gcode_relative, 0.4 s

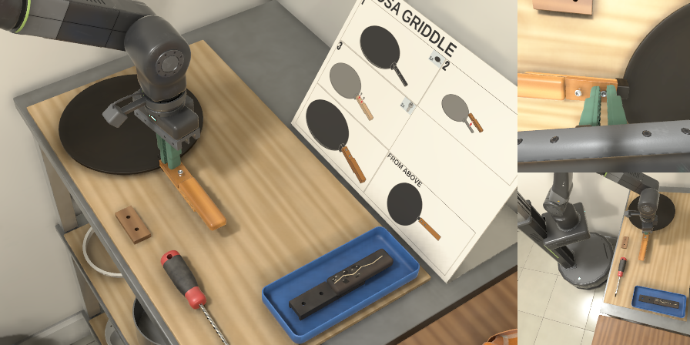R 485 -289 60, 0 0 -100, 28 96 0, 8. Camera -215 -880 996, 58 35 -73, 52 -86 0

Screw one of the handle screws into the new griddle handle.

G91 G1 X-0.1 Y-0.1 Z0.0 A0.0 B0.0 C0.0 S22.8
